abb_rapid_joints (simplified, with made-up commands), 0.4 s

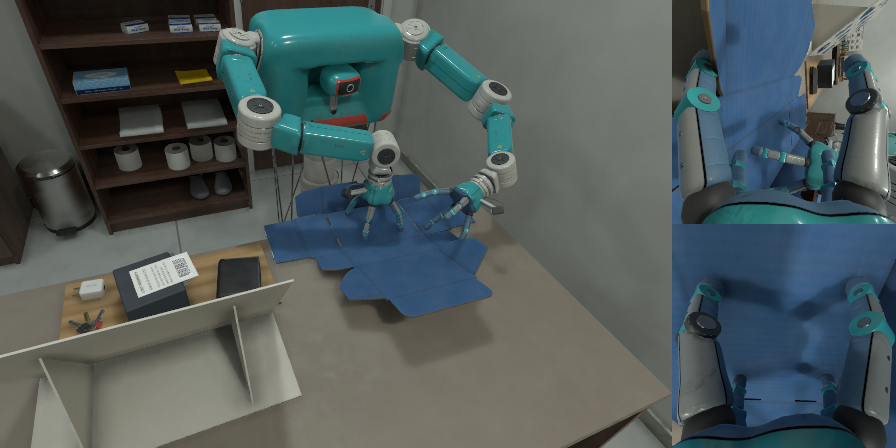R joints 81 24 -79 80 81 -81 -62, 476 -35 833, 2 1 -100, -70 71 -1, 126, tips 0 -73 123, 74 0 122, 0 73 123, -73 0 123. L joints 66 37 -64 62 -39 44 -45, 609 55 912, 18 -91 -39, 61 -21 77, 126, tips 0 73 123, 77 0 122, 0 -73 123, -73 0 123. Torso joints 412. Base. Camera 1187 -490 1531, -68 33 -65, 39 92 6
T_ROB_R: MoveAbsJ [80.8,23.8,-78.7,80.3,81.3,-80.7,-62.3], v10, fine, tool0;
T_ROB_R: g_MoveTo 126.1;
T_ROB_R: Set_thumb [0.0,-73.4,122.8];
T_ROB_R: Set_index [74.3,0.0,122.2];
T_ROB_R: Set_middle [0.0,72.6,123.2];
T_ROB_R: Set_ring [-73.1,0.0,122.6];
T_ROB_L: MoveAbsJ [65.7,37.1,-64.5,61.7,-38.7,43.7,-45.0], v10, fine, tool0;
T_ROB_L: g_MoveTo 126.1;
T_ROB_L: Set_thumb [0.0,72.6,123.2];
T_ROB_L: Set_index [76.7,0.0,121.6];
T_ROB_L: Set_middle [0.0,-72.6,123.2];
T_ROB_L: Set_ring [-72.8,0.0,123.2];
Set_torso [411.5];
Set_base [0.0,0.0,0.0];

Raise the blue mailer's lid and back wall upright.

T_ROB_R: MoveAbsJ [79.7,22.4,-79.2,77.1,81.8,-80.3,-65.0], v40, fine, tool0;
T_ROB_R: g_MoveTo 125.7;
T_ROB_R: Set_thumb [0.0,-71.8,123.4];
T_ROB_R: Set_index [66.2,0.0,125.2];
T_ROB_R: Set_middle [0.0,71.7,123.7];
T_ROB_R: Set_ring [-72.6,0.0,123.4];
T_ROB_L: MoveAbsJ [62.4,42.7,-61.1,72.6,-44.9,46.7,-63.6], v150, fine, tool0;
T_ROB_L: Set_thumb [0.0,72.7,123.1];
T_ROB_L: Set_index [66.6,0.0,125.7];
T_ROB_L: Set_middle [0.0,-72.8,123.1];
T_ROB_L: Set_ring [-72.0,0.0,122.7];
